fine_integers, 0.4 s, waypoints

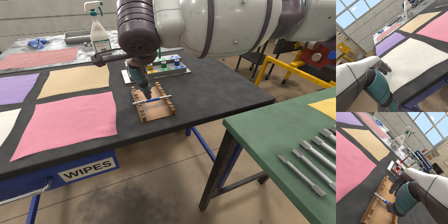R 713 -85 937, 1 -19 -98, 100 4 0, 29, tips 21 33 153, 29 82 155, 6 83 155. L 597 580 891, 0 0 -100, -100 0 0, 119, tips 21 13 152, 30 -130 154, 6 -130 154. Base. Head -17 41. Camera 259 -24 1234, 72 -22 -66, -30 -96 0
71328,-8483,93747,20766,21592,-1918,2874,2130,3335,15300,2948,8221,15457,557,8278,15452,59749,58001,89112,22212,-22213,-15,11900,2137,1348,15195,2989,-12956,15361,574,-13007,15449,0,0,0,-3005,7195

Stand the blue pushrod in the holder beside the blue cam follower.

71165,-8372,90045,20713,21582,-2205,2869,2129,3346,15301,2946,8227,15456,558,8322,15459,59777,57912,89130,22213,-22216,-2,11900,2137,1348,15195,2989,-12956,15361,574,-13006,15449,0,3,0,-3000,7196
